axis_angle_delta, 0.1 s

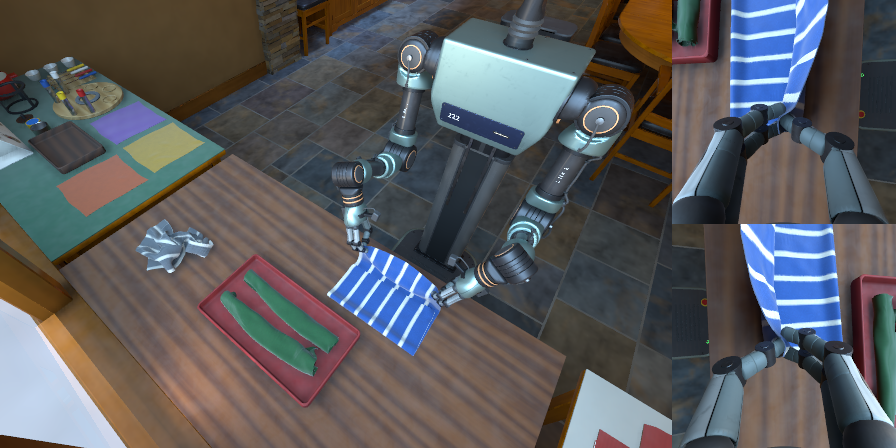R 479 -117 889, 21 43 -88, 97 0 23, 0, tips 0 -5 142, 12 5 145, -12 4 144. L 481 138 889, 21 -44 -87, -97 0 -23, 0, tips 0 4 143, 12 -6 145, -12 -6 145. Base. Camera 978 168 1724, -49 -38 -78, -61 79 0

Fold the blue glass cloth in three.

right position: 1.8 0.0 -0.4; rotation: -0.31 0.95 0.00 3.2; thumb: 0.0 1.4 -0.8; index: 0.0 -1.3 -0.6; middle: 0.0 -1.0 -0.5
left position: 1.8 -0.1 -0.4; rotation: 0.31 0.95 0.00 3.2; thumb: 0.0 -1.4 -0.8; index: 0.0 1.1 -0.5; middle: 0.0 1.2 -0.6
base: 0.0 0.0 0.0
